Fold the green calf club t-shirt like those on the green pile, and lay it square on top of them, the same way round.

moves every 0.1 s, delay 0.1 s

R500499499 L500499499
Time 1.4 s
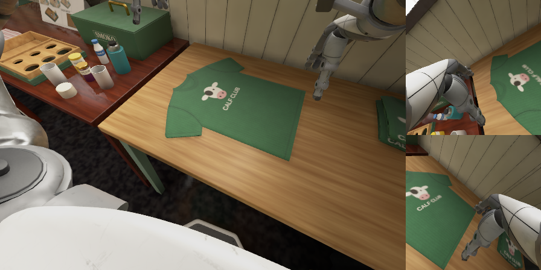C554 R564556331500600500534500594104t509490633i525612635m507613635r489613631e634522275 L467539380500600500466500406104t509510633i525388635m506387635r489387631e386534329 E520554

E490499
E466496
L501499498 E431492
E398489
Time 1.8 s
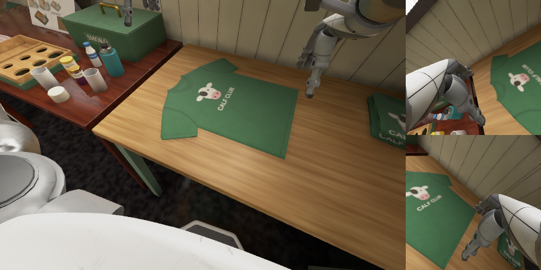C554 R557556335500600500528500596104t509490633i525612635m507613635r489613631e631522283 L457539377500600500472500404104t509510633i525388635m506387635r489387631e379534322 E516553

E376486
E370486
E383487
E412490
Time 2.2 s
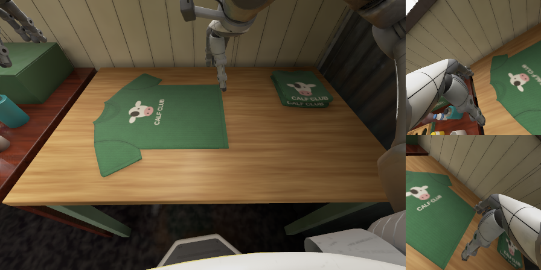C551 R501557348500600500479500598104t509490633i525612635m507613635r489613631e590523338 L393540338500600500521500402104t509510633i525388635m506387635r489387631e351535253 E488550

hold
hold
hold
hold
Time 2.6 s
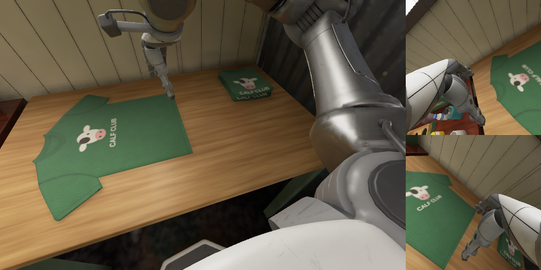C549 R473558344500600500457500590104t509490633i525612635m507613635r489613631e563524355 L371541310500600500543500410104t509510633i525388635m506387635r489387631e349536216 E475549

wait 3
E505500
E526498
E558495
E590492
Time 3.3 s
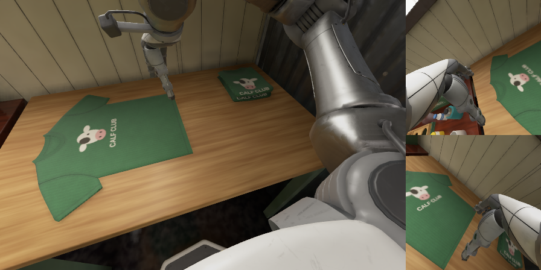C549 R476558345500600500459500591104t509490633i525612635m507613635r489613631e565524354 L372541312500600500541500409104t509510633i525388635m506387635r489387631e349536219 E476549

E607490
E603491
E578493
hold
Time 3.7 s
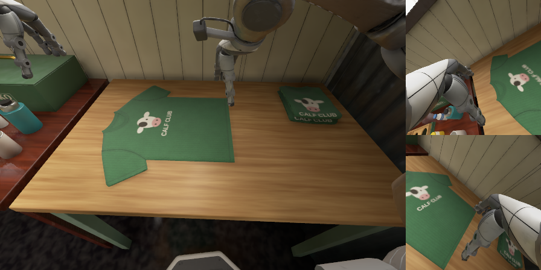C547 R521558345500600500496500600104t509490633i525612635m507613635r489613631e607525320 L413542354500600500504500400104t509510633i525388635m506387635r489387631e357536277 E498547

hold
hold
hold
hold
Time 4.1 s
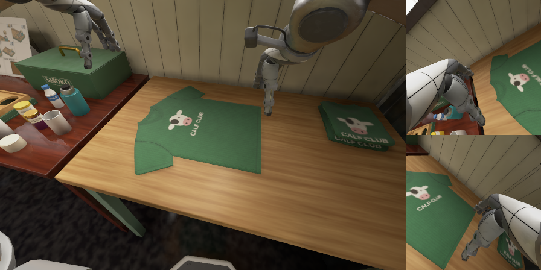C546 R539559341500600500512500599104t509490633i525612635m507613635r489613631e620525302 L434542366500600500488500401104t509510633i525388635m506387635r489387631e366537299 E507546

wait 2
R503501502t500503501i500499501m500499500r500499500 L502501502t500497501i500502501m500501500r500501500
R505502506500501500500t500508502i500496501m500497500r500496500 L504503506500501500500t500492502i500505501m500503500r500504500
R507504511500502500500t500502501i500497501r500497500 L507506511500502500500t500498500i500503500r500503500
R508506515t500504501i500499500r500496500 L509509515t500495501i500501500r500505500
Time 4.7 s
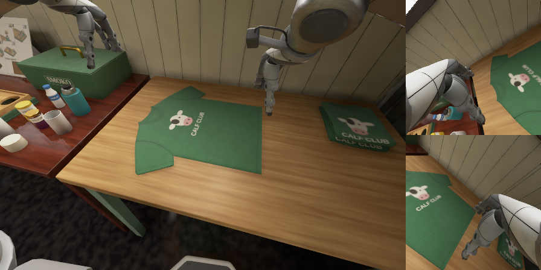C546 R540559342500600500512500599101t509493634i525609636m507612635r489612631e621526302 L434543367500600500488500401101t509507634i525391636m506388635r489388631e367537300 E507546

R509508519500502500500t500513502i500496501m500496500r500496500 L510512519501502500500t500486502i500504500m500505500r500504500
R511510522501503500500t500500499i500502499m500497500r500497500 L512515522501503500500t500499499i500495498m500503500r500502500
R512512525501503500500t500498498i500499499m500495500r500496500 L513518526501503500500t500501499i500496498m500505500r500504500
R514515527501503500500t500497498i500498499m500495500r500495500 L514522528500503500500t500503498i501497497m500505500r500505500
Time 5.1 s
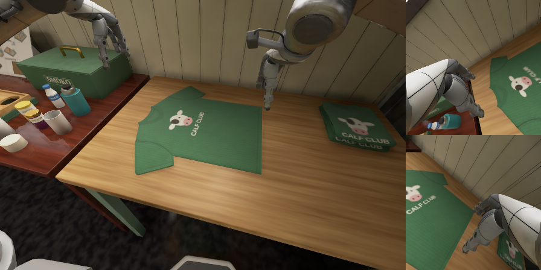C546 R543562350500600500515500599088t510502636i525606637m506607635r489607631e622528302 L438548375500600500484500401084t511497636i524400638m506393635r489393631e370541305 E507546

R513517527501503501500t500502499i500493499m500495500r500495500 L515524528500503500500t500498499i501501498m500505500r500505500
R513518526501503501500t501505500i500492500m500494500r500495500 L514525526501503500500t501496500i501503498m500505500r500505500
R512518524501503500500t501505500i500496500m500495500r500495500 L513526524501503500500t501496500i500504499m500505500r500505500
R511519523501503500500t501505500i500496500m500495500r500495500 L512527523501503500500t501495500m500505500r500505500
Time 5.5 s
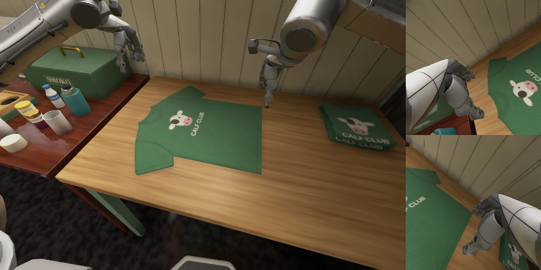C546 R548569361500600500519501598084t510500634i525600635m506601635r489601631e623533302 L444558387500600499480499402083t511499634i525399636m506399635r489399631e377548312 E507546

R510520522t501505500i500496500m500495500r500495500 L511528522i500504500m500505500r500505500
R510520520501502500500t501505500m500495500r500495500 L510528521501501500500t501495500i500505500m500505500r500505500
R509521518t501505500i500496500m500495500r500495500 L510529519501501500500t501495500i500505500m500505500r500505500
R508521517t501505500i500496500m500495500r500495500 L509530517t501495500i500505500m500505500r500505500
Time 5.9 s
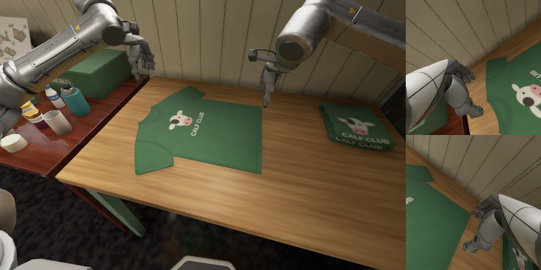C546 R553578371500600500523500597072t511506634i525595636m506595635r489594631e623538302 L448569397500600499477499403072t511493634i525405636m506405635r489406631e382555317 E507546

R507522516501501500500t501505500i500496500m500495500r500496500 L507530515501501500500t501495500i500505500m500505500r500504500
R507523514t501505500i500496500m500495500r500496500 L507531514t500496500i500502500m500501500r500504500
R506524512i500495500 L507532512t501486499i499508499m500504499
R505525511t500506500i500497500r500498500 L506533511t500499500i500502500m500503500r500502500
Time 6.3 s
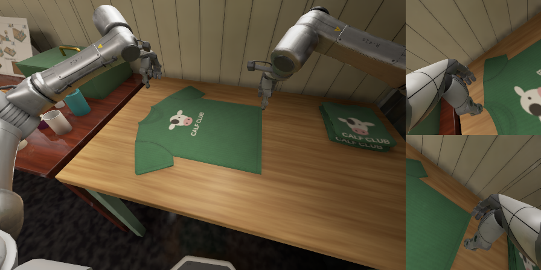C546 R556587378500600500524500597060t512513634i525590636m506588635r489589631e622543303 L451582404500600499476499403061t512487634i525411635m506411635r489411631e386562319 E507546

R505523509t500501500i500499500m500499500 L504532509t500498500i500502500m500502500
R504521507t500501500i500499500r500499500 L503529507t500498500i500502500m500502500
R503518504t500505500i500496500m500497500 L503524505t500497500
R502515503t500500501i500499500m500499500 L502520503t499500500i500501500m500501500r500501500
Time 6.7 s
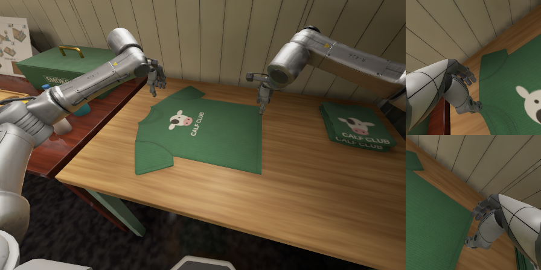C546 R558597382500600500524500597055t513516634i525587636m506587635r489587631e622548304 L453595408500600499476500403052t513482634i525414635m506413635r489413631e389569320 E507546

R501512502t500499500 L501514502t499504500i500498500
R501508501i500501500 L501510501e503504501
R501504500 L501505500
hold
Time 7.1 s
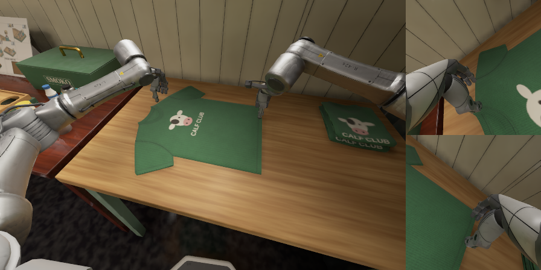C546 R558603383500600500524500597053t513516634i525586636m506585635r489587631e621551304 L454602409500600500476500403053t513483634i525414635m506414635r489414631e390572320 E507546

R500499499
hold
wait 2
R500498498
L500498498
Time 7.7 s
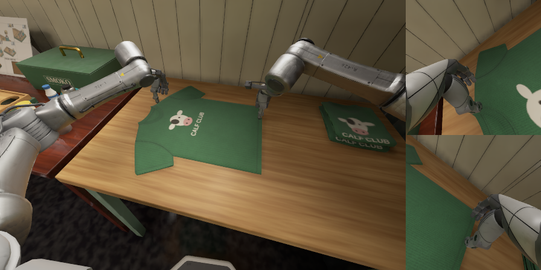C546 R558603384500600500524500597053t513516634i525586636m506585635r489587631e621551304 L454603410500600500476500403054t513484634i525414635m506414635r489414631e390572320 E507546

hold
hold
hold
R500501499 L501501499
R500504499 L501505499501500500500
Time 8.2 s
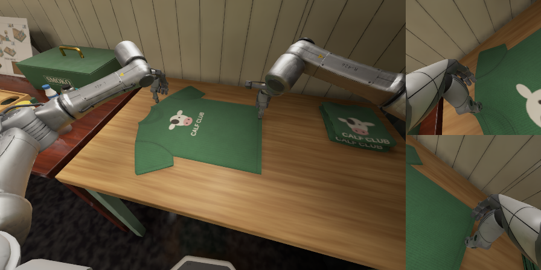C546 R558603383500600500524500597053t513516634i525586636m506585635r489587631e622551304 L454603409500600500476500403054t513484634i524414635m506414635r489414631e390572319 E507546

R500508500 L501508499
R499509500501500500500 L501509499501500500500
R499509500 L501509499502500500500
R499508500501500500500 L501509499
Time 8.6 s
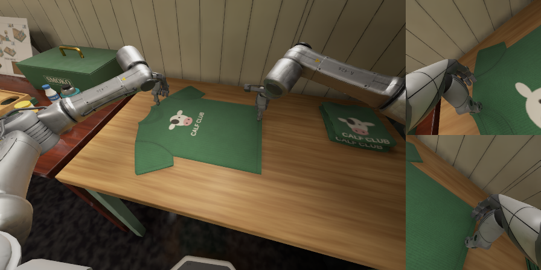C546 R558606384500600501524499597053t513516634i525586636m506585635r489587631e621552304 L454606409500600501476501403054t513484634i524414635m506414635r489414631e390574319 E507546

R500507500501500500500 L500507499
R500505499 L500504500
R500503499 L500503500
R500501499 L500502499
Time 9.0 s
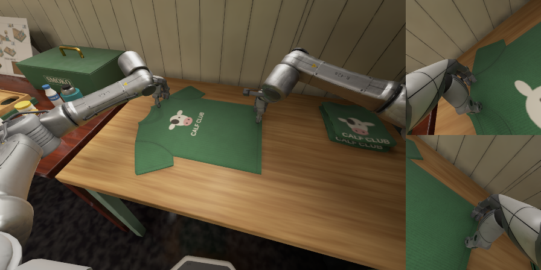C546 R558609384500600502524498597053t513516634i525586636m506585635r489587631e621554304 L454609410500600502476502403054t513484634i525414635m506414635r489414631e390576318 E507546

R500502499 L500503499
R500502499 L500502499
R500502499 L501503499
L501503499
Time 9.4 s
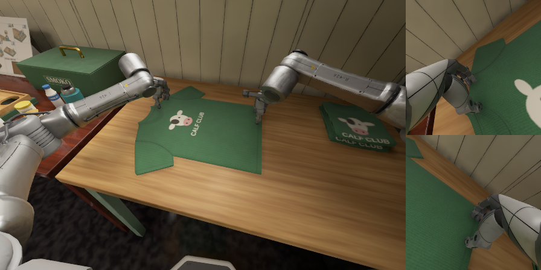C546 R558610384500600502524498597053t513516634i525586636m506585635r489587631e621555304 L454611410500600502476502403054t513484634i524414635m506414635r489414631e390577318 E507546

R500501499 L500503499
R500503500
R500503500 Lt500500501
R500504499
R500503499t500500501m500501500 Li501501501
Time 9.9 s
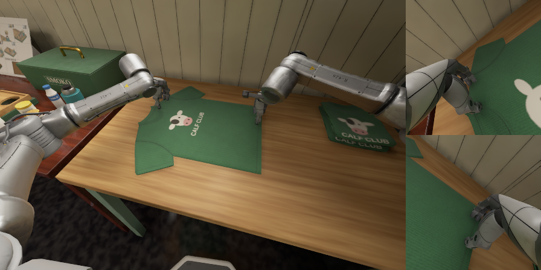C546 R558611385500600502524498597054t513516634i525586636m506585635r489587631e621555305 L454611410500600502476502403054t513484634i524414635m506414635r489414631e390577319 E507546

L501504499
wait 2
Rr500497500 Lt500498500i500503499m500503500r500503500
Rt501510499i500495500m500497500r500494500 L500503499t500492499i499506499m500502500r500506500
Rt501519497i500489499m500495499 Lt501484497i499510498m500504499r500506500
Rt502526495i499486498m500493499r500496500 Lt502478496i499511498m500505499r500505500
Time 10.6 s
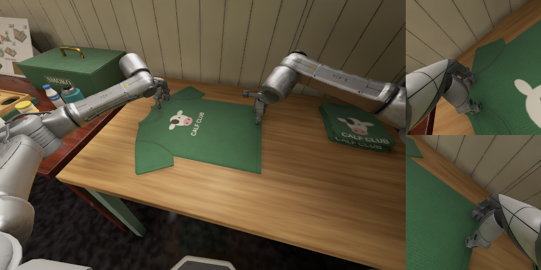C546 R558611385500600501524499597049t513518634i525584636m506584635r489582631e621555305 L454611410500600502476502403048t513482634i525419635m506417635r489418631e390577319 E507546

Rt502526493i499485497m500491498r500495500 Lt502476495i499513498m500507499r500504500
Rt500513497i499491498m500493499r500493500 L501502499t500486497m500506500r500505500
Rt498500501i500496500m500495500r500493500 Lt499497500i500505500m500505500r500506500
Rt497492503i501500501m500498501r500494500 L500502498t498505502r500507500
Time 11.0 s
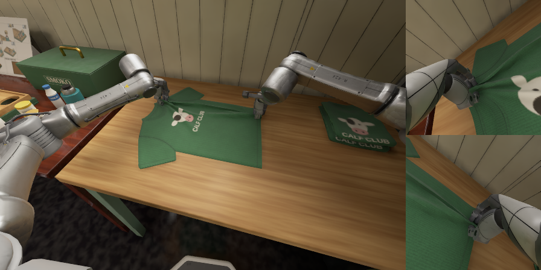C546 R558611384500600502524498597011t518544629i524569633m506575633r489577631e621555304 L454611410500600502476502403015t517459630i524431633m506424634r489423631e390577318 E507546

R500502499t498492503i501501501r500495500 Lt498507503i501499501m500502501r500506500
Rt498493502m500499501r500496500 L500503499500500500500t498506502
R500503499t498494502i500502501 L500504499t498506502i500498501r500503500
Rm500500501r500498500 Li500499501
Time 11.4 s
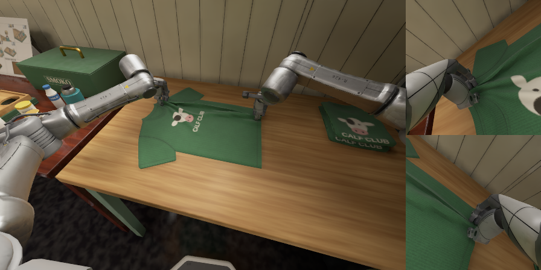C546 R558611385500600502524498597017t517538632i524569634m506573634r489570631e621555305 L454611410500600503476503403017t517463632i525432634m506427634r489430631e390578318 E507546

Rt499494502i500502501 Lt498506502i500498501
Lr500501500
Ri500502501 Lt499507502r499500500
Rt498492502i500504501m500502501r500504500 Lt498509502i500495501m500498501r500496500
Rt498489502i501507501m500505501r500509500 L500505498t498511502i500492501m500496501r500491500
Rt498489501r500509500 Lt498512502i500492501m500495501r500490500
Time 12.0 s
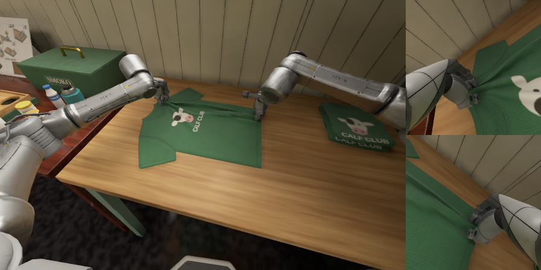C546 R558611385500600502524498597021t516534633i524571635m506573635r489570631e621555305 L454611411500600503476503403021t516465633i524429635m506426635r489430631e390578319 E507546

R501503499t498488501i501506500m500505500r500506500 Lt498512501i501493500
Rt498489501i500505500 L500505499t498513501i501495500m500497500
Rt498490501m500503500 Lt498513502
R500503498 L500504498t498512502i500498501
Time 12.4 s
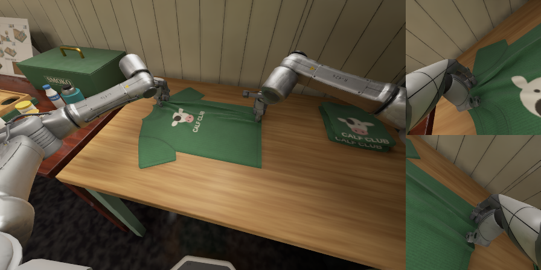C546 R558611385500600502524498597035t515527633i525578635m506578635r489578631e621555305 L454611411500600503476503403034t515472633i525422635m506422635r489422631e390578319 E507546

Rt500499501i500497501m500497501r500498500 Lt499503501i500502500m500503500r500503500
Rt500505500i500497500m500499500r500496500 Li500501500m500501500
Rt501516497i499491498m500496499 Lt501491498i499505499m500503499r500504500
R500504499t503528492i499485496m500492498r500496500 L500504499t502480495i499510498m500505498r500503500
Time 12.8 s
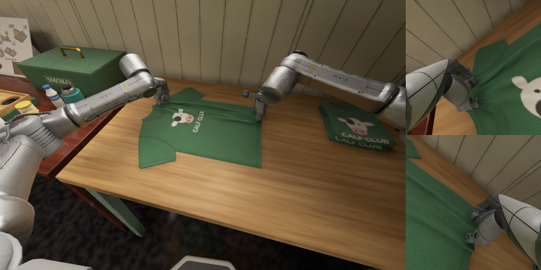C546 R558611385500600502524498597030t515529634i525575635m506577635r489575631e621555305 L454611410500600503476503403034t515473633i525423635m506423635r489425631e390578319 E507546

Rt502521493i499489497m500493498 Lt502474493i499513497m500507498
Rt500508498i500495499m500496500r500496500 Lt501482495i499510498r500502500
Rt498495503i500500501r500496500 L500503498t499495499m500504500r500504500
R500502498t497492504i500502502m500501502 Lt498505503i500500501r500505500
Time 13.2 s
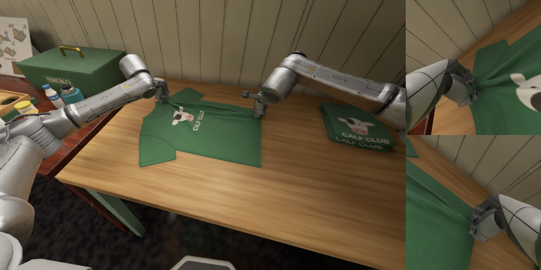C546 R558611384500600502524498597004t518547629i524566633m506570633r489571631e621555304 L454611410500600503476503403004t519452628i524434633m506430633r489427631e390578318 E507546

Rt498492503m500500501r500497500 Lt497508503i500498501m500500501
R500504499t498494502r500497500 Lt498508503i501498501m500500501r500503500
Ri501502501 L500504499t498507502i501498501r500503500
Rt499495502i501503501m500500501 L500505499t498506502i501497501
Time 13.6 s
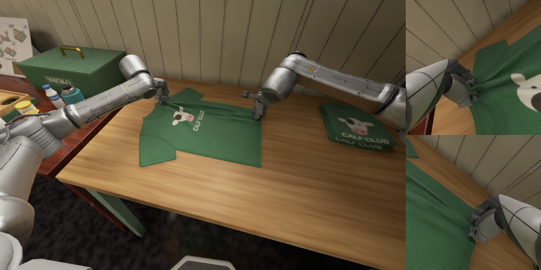C546 R558611385500600503524497597011t517540632i524566634m506570634r489566631e621555305 L454611410500600503476503403011t517459631i524433633m506431634r489433631e390578318 E507546

Rt499495502 Lt498506502i500497502m500499501
R500504499t499495502r500499500 Lt498506502
Rt499494502i500503501r499500500 L500505498t498507502i500497501r500499500
R500504499t499492502i500504501m500501501r500503500 Lt498508502i500496501m500498501r500497500
Rt498490502i500504501m500502501r500506500 L500505499t498509502i501495501m500497501r500494500
Rt498490501r500506500 L500504499t498510502r500494500
R500503498t498490501i501504500m500503500 Lt498510502i501496501m500497500
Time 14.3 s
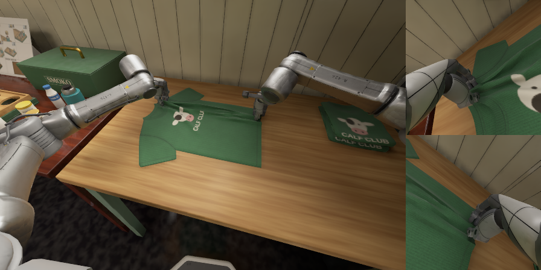C546 R558611385500600502524498597015t517538633i524569635m506570635r489569631e621555305 L454611411500600503476503403015t517462633i524431635m506430635r489431631e390578319 E507546

Rt498490501 Lt498511502i500496501
Rt498491502i501504501m500503501 Lt498511502
Rt498491501 Lt498511502
Rt500499501i500498501m500498501r500498500 Lt499503501i500502500m500503500r500503500
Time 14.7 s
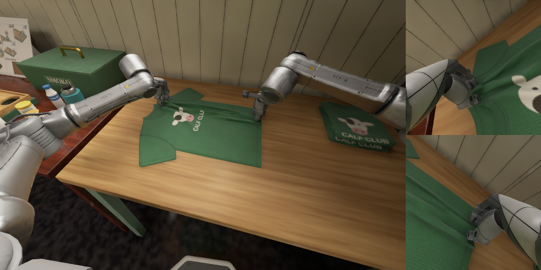C546 R558611385500600502524498597024t515532633i525572635m506572635r489572631e621555305 L454611411500600503476503403023t516467633i525428635m506427635r489427631e390578319 E507546

R501504499t500504499i499497499m500499499r500495500 L499505498t500495499i500504499m500501500r500506500
Rt501515496i499492497m500496498 Lt501486497i499509498m500503499r500505500
Rt502525493i499487496m500493498r500496500 L500504499t502479493i499512496m500505498r500503500
R500502500t502526491i499486496m500493498 Lt502476491i499513496m500507498r500502500
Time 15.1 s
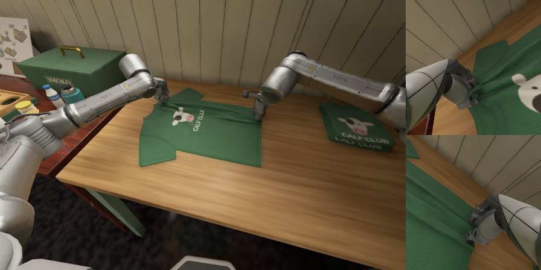C546 R558611385500600502524498597019t516534633i524569634m506570634r489568631e621555305 L454611410500600503476503403017t516464633i525432635m506429635r489432631e390578319 E507546

R500501499t501518493m500494499 Lt501483492i499511496m500506498r500502500
R500502498t500514494i499490497m500495499r500497500 L500503497t500486494i499509497r500502500
Rt500511496i499491498r500497500 L500503498t500488495m500504499r500502500
Rt499507498i499493499m500497500r500497500 Lt500490496i499508498r500502500
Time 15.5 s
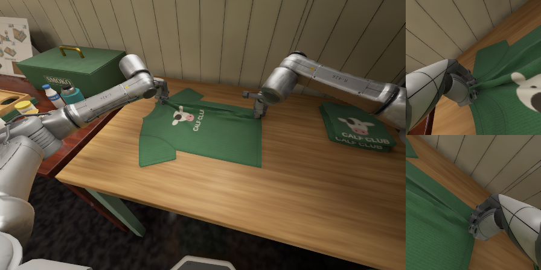C546 R558611384500600502524498597000t519548630i525563633m506564633r489566631e621555304 L454611410500600503476503403002t518453630i524437633m506434633r489434631e390578318 E507546

R500503499t499503499i499495499m500498500r500497500 L500504499t500493498i499507499m500503500r500502500
Rt499500500i499497499m500499500r500497500 Lt499495499i499505499m500502500
Rt499498501i500498499m500499500 Lt499498500i500504500r500502500
Rt499501500i500497499 Lt500491497i499507498m500504499
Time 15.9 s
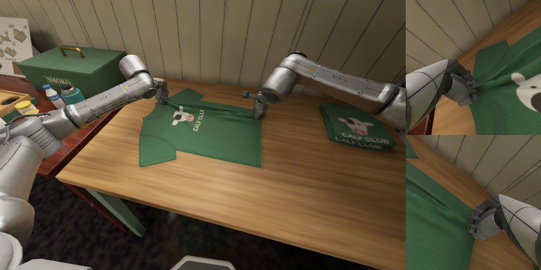C546 R558611385500600502524498597001t518546631i524563634m506563634r489561631e621555305 L454611411501600504476504403002t518455631i524438634m506435634r489438631e390578318 E507546

Rt499503499i500496499m500498500 Lt500491497
Rt500511496i499492498m500496499 L500505498t501482492i498512496m500506498r500501500
Rt501520491i498487495m500494498 Lt502480491i499513495m500507498
R500504499t502520491i498487495m500494498 Lt502480491i499514495r500501500
Rt502520491i498486495m500494498r500499500 L500504498t502479490m500507497r500501500
Rt502520491m500493498 Lt502479490i498515494m500508497r500502500
R500503499t502521490r500498500 Lt502479490
Rt502521490i498485494m499493497 Lt502479490i497515494m499508497
Rt502522490m499493497r500498500 Lt502479490
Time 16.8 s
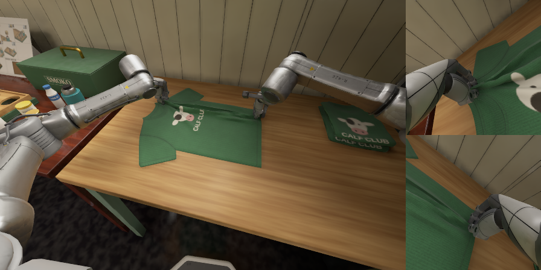C546 R558611385500600502524498597000t518547632i524562634m507561634r489559631e621555305 L454611410501600503476504403000t518454631i525438634m507436635r489441631e390578318 E507546

Rt502522490 Lt502478490
Rt502522490 Lt502478490
Rt502522489i498484494m500492497 Lt502478490
Rt502522489 Lt502478490i498516494m500508497
Rt502522489 Lt502478490
Rt502523489r500499500 L500505499t502478490r500501500
R500503498t502523489 L500504499t502478489m500509496
R500501498500500500500t502523489 L500502499t502477489
R500498499t502523489 L500499499t502477489
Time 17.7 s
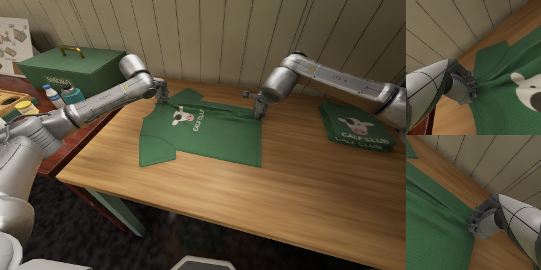C546 R558611385500600502524498597000t518547632i525561635m507561634r489557631e621555305 L454611410501600503476503403000t518453632i525438635m507436635r489441631e390578318 E507546

R501494499t502523489 L500494499t502477489
R501489499501500499500t502523489i497484494m499492497 L500489499500500500500t502477489i497517493
R501484498t502523489 L500484499501500499500t502477489r500501500
R500480498502500500500t502523488i497483493m499491496r500499500 L499480499t502477489
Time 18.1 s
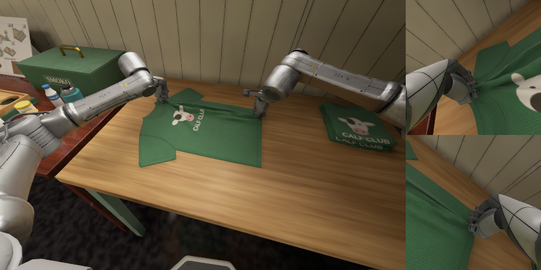C546 R558609384501600503524497597000t518548632i525561635m507561635r489557631e621554304 L454609410500600503476503403000t518453632i525438635m507436635r489442631e390577318 E507546

R501478499502500500500t502524488 L499478499502500500500t502477489
R501477500502500499500t502524488 L501476499502500500500t502477489
R502476500503500499500t502524489 L502476500502500499500t502477489
R502475500504500499500t502524488 L502475501503500499500t502477489
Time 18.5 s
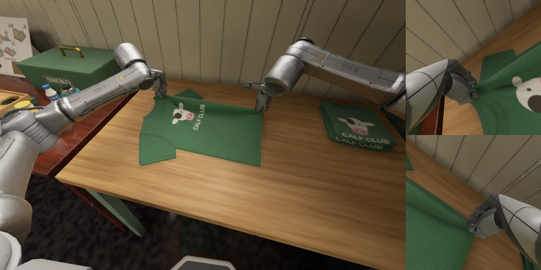C546 R558601384501600506524494597000t518548632i525561635m506560635r489556631e622550304 L454601410501600505476505403000t518453632i524437635m507436635r489442631e389573319 E507546

R503476501504500499500t502524488 L501475502504500499500t502477489
R502476502504500499500t502524488r500499500 L501476502504500499500t502477489
R502479502503500499500t502524488 L502479502504500499500t502477489
R502481502503500499500t502524488 L502481502504500499500t502477489
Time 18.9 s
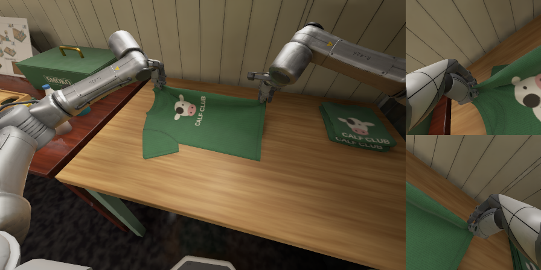C546 R559591385503599511524488596000t518548632i526561635m506560635r489556631e623545303 L455591411503599510476510403000t518453632i524437635m507436635r489443631e389570320 E507546

R502484502503500499500t502524488 L502484502503500499500t502477489
R502487502503500499500t502524488 L502487501503500500500t502477489
R502491501t502524488 L502491501502500500500t502477489
R501493500502500500500t502524488i496483493 L501493500502500500500t502477489
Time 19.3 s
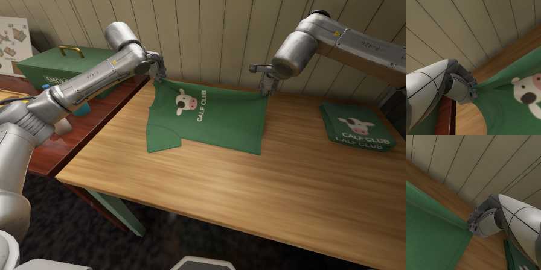C546 R560584387504599515524484596000t518548632i526561635m506560635r489555631e623542303 L456585413504599514476515404000t518453632i524437635m507436635r489443631e389568320 E507546

Rt502524488 Lt502477489
Rt502524488 L500498499t502478489
Rt502524488 Lt502478489
Rt502523488 Lt502477489
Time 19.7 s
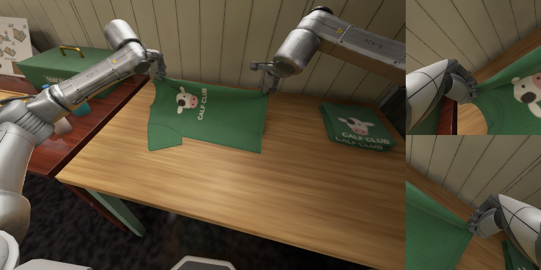C546 R560583387504598517524483596000t518548632i524561636m506560635r489555631e623541302 L456583413504599516476517404000t518453632i524437635m507436635r489443631e389568320 E507546

Rt502523488i498482492 Lt502477489
Rt502523488 Lt502477489
Rt502523488 Lt502477489
R501498499t502523488 L500498499t502477489
R501496500t502523488 L501495499t502477489
R501492500t502523488 L501492500501500499500t502477489
R502489500501500500500t502523488 L502488500t502477489
